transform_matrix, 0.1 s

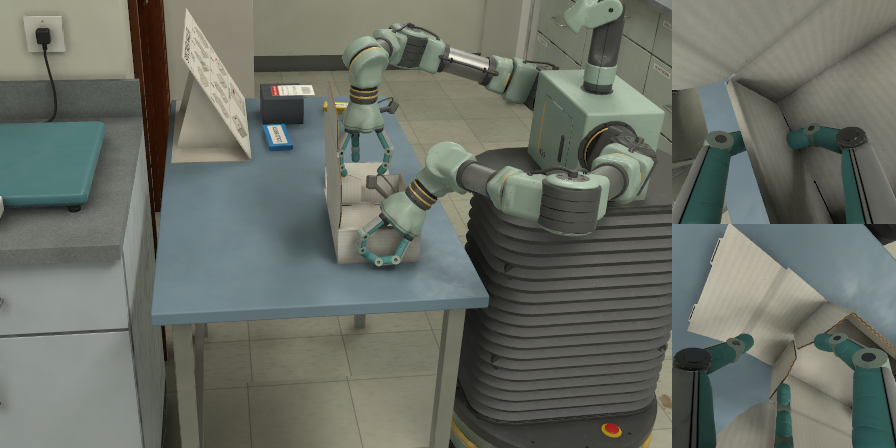R 529 -22 87, 1 3 -100, -4 100 3, 78, tips 0 -47 146, 40 23 147, -41 23 147. L 564 245 18, 63 1 -78, -8 -99 -8, 7, tips 0 12 131, 7 -10 132, -5 -9 132. Base. Camera 852 1620 867, -14 -86 -49, -99 15 3
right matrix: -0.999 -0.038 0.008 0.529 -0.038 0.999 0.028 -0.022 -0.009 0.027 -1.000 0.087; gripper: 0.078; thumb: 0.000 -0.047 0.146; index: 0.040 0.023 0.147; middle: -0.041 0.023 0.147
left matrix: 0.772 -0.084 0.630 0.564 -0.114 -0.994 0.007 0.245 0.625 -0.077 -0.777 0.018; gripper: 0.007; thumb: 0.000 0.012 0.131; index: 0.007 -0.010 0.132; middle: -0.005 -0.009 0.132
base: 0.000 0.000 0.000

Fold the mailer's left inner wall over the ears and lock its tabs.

right matrix: -0.999 -0.038 -0.006 0.529 -0.038 0.999 0.020 -0.021 0.005 0.020 -1.000 0.082; gripper: 0.077; thumb: 0.000 -0.046 0.147; index: 0.041 0.023 0.147; middle: -0.040 0.023 0.147
left matrix: 0.739 -0.098 0.666 0.565 -0.120 -0.993 -0.014 0.248 0.663 -0.070 -0.745 -0.005; gripper: 0.000; thumb: 0.000 0.011 0.131; index: 0.006 -0.010 0.132; middle: -0.004 -0.009 0.132
